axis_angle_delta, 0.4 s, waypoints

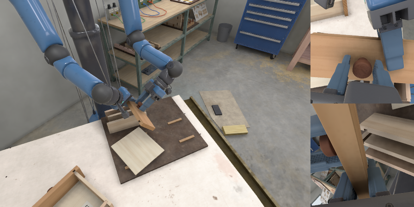R 425 94 914, -39 55 -74, 7 -78 -62, 22. L 479 125 926, 8 -78 -62, -100 -2 -9, 42. Base. Camera 1039 -53 1511, -65 29 -70, 41 91 0

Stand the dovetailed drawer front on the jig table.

right position: 0.0 0.0 0.1; rotation: 0.39 -0.92 0.00 0.2; gripper: 0.0
left position: -0.1 -0.1 0.0; rotation: -0.07 0.79 0.62 53.8
